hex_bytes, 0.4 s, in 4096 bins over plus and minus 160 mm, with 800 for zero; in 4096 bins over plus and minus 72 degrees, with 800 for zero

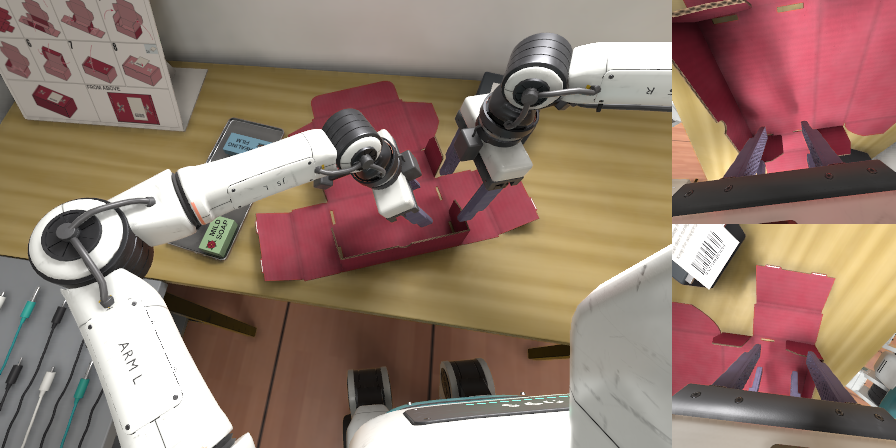R 170 565 293, -10 99 -4, 21 -2 -98, 84. L 106 591 285, 45 89 9, -21 0 98, 64. Base. Camera 643, -7 92 39, 100 8 0

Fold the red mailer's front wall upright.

7FF7FD80780080080057C76256A5C6800800800AFD800800800
